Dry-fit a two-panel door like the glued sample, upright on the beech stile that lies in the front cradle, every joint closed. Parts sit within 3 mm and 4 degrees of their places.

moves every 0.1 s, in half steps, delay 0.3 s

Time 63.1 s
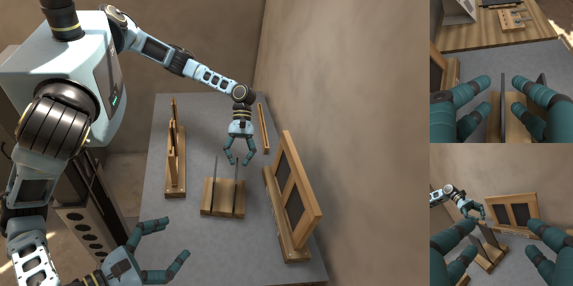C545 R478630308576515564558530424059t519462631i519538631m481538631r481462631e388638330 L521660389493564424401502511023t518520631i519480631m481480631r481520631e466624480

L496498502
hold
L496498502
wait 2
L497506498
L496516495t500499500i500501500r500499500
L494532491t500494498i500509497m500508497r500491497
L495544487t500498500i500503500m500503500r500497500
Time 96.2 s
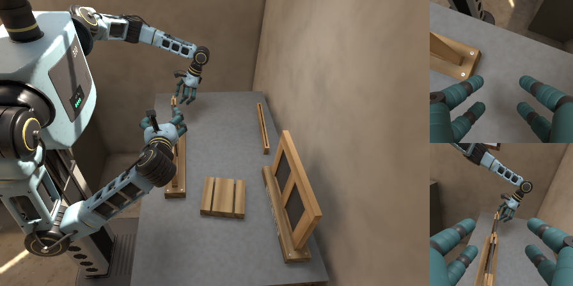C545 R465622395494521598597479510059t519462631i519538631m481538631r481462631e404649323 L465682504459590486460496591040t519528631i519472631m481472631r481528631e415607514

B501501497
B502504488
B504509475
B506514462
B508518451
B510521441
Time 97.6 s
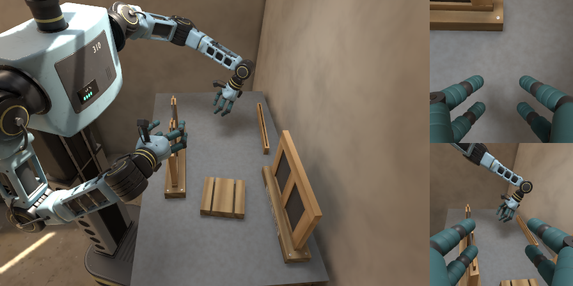C545 R470622384528521594595479476059t519462631i519538631m481538631r481462631e387649338 L508682486457590501494496600040t519528631i519472631m481472631r481528631e469607512

B506514461
B504510473
B502505486
hold
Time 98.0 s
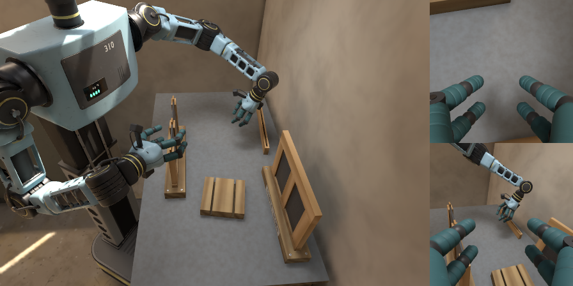C545 R471622377547521586588479457059t519462631i519538631m481538631r481462631e380649348 L530682468458590510515496599040t519528631i519472631m481472631r481528631e493607503

hold
hold
hold
hold
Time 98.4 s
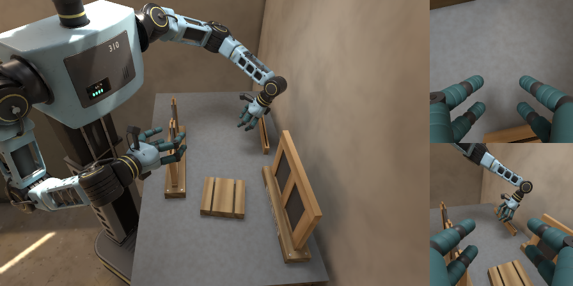C545 R471622375552521583585480452059t519462631i519538631m481538631r481462631e379649351 L534683463459590512521496598040t519528631i519472631m481472631r481528631e499607500

hold
hold
hold
R496500499 L496500499
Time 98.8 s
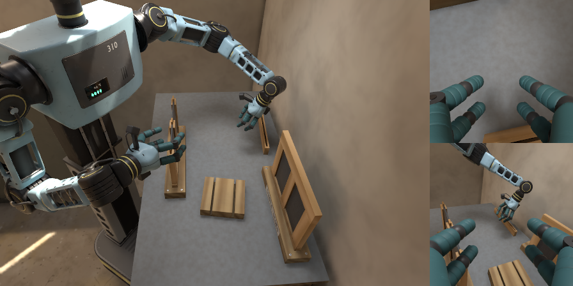C545 R470622375552521583585480452059t519462631i519538631m481538631r481462631e379649351 L534682463459590512521496598040t519528631i519472631m481472631r481528631e499607500

R496510499e501512498 L498510499e501512498
R498528499e503528499 L498526499e501530498
R498546499e500544500 L498544499e501546498
R498558499e497552501 L497558501e499556497
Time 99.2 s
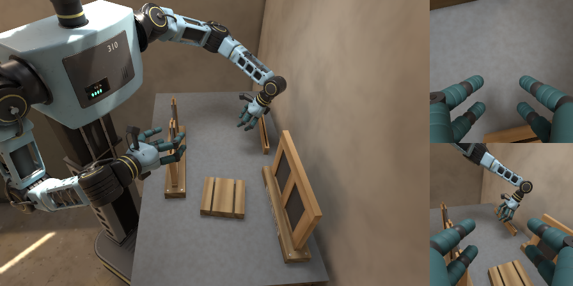C545 R470622375552521583585479452059t519462631i519538631m481538631r481462631e379649351 L534682463459590512521496598040t519528631i519472631m481472631r481528631e499607500

R496562499e496554502 L497562501e501558496
R496558499e499554502 L497556501e499556497
R496544499e507554497 L496542499e501550503
hold
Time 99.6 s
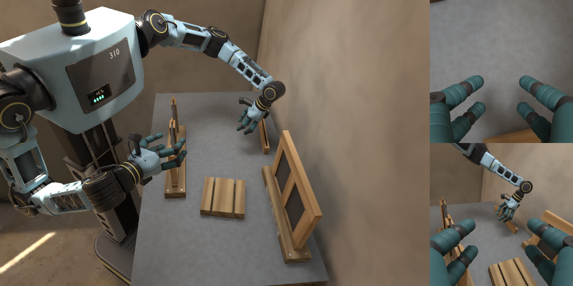C545 R471628375552521583585479452059t519462631i519538631m481538631r481462631e379655351 L534688463459590512521496598040t519528631i519472631m481472631r481528631e499613500

hold
L498500499
hold
hold
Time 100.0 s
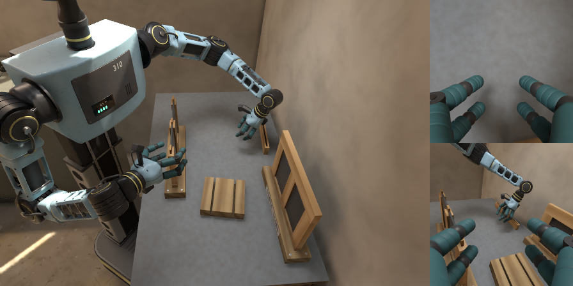C545 R470637375552521583585480452059t519462631i519538631m481538631r481462631e379663351 L534697463459590512521496598040t519528631i519472631m481472631r481528631e499621500

hold
L501498506500504500500
L504498512502510501500
L510496524503520502500
L514494533503530502500
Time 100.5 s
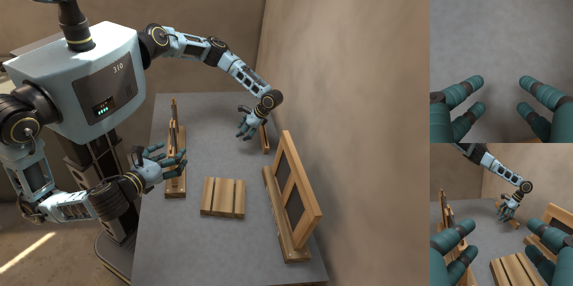C545 R470637375552521583585479452059t519462631i519538631m481538631r481462631e379664351 L534697463459590512521496598040t519528631i519472631m481472631r481528631e499622500

L518492541505538503500
L520492545506544506500
L522492546507546507500
L522492546510548507500
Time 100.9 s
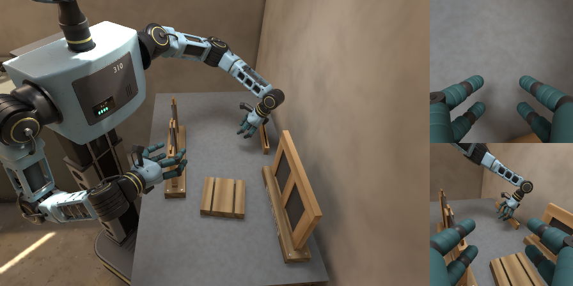C545 R470637375552521583585480452059t519462631i519538631m481538631r481462631e379664351 L536697467459589518532495594040t519528631i519472631m481472631r481528631e500622499

L521494543510548507500
L524494540510548507500
L522496539512548508500
L523496537513546506500
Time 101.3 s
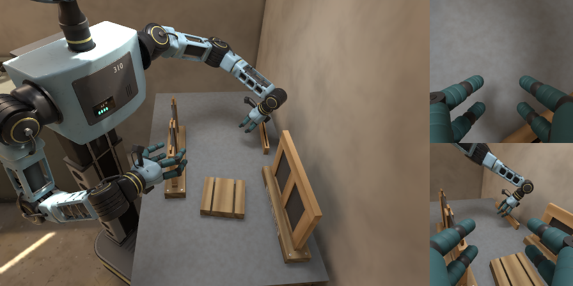C545 R470637375552521583585479452059t519462631i519538631m481538631r481462631e379664351 L540696476462587532556494582040t519528631i519472631m481472631r481528631e501621498

L522498535513546506500
L522498532513544506500
L525498531513544506500
L526500532513544506500
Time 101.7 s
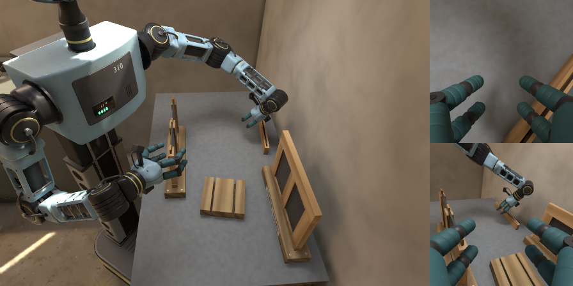C545 R470637375552521583585479452059t519462631i519538631m481538631r481462631e379664351 L545695483469583547577492564040t519528631i519472631m481472631r481528631e502621496

L528500533512544508500
L530502535512544508500
L536502536512546508500
L539502536513546509500
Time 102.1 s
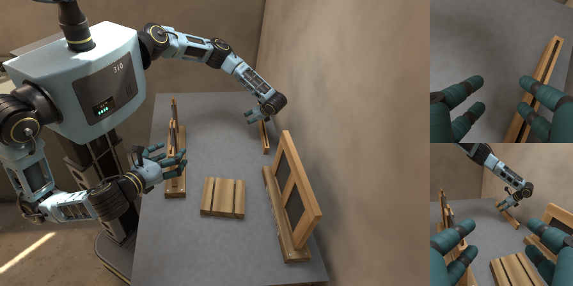C545 R470637375552521583585479452059t519462631i519538631m481538631r481462631e379664351 L550695488480578559591492542040t519528631i519472631m481472631r481528631e503621495

L541502535513544509500
L542502534510538510500
L534502528507530507500
L525502520505522503500
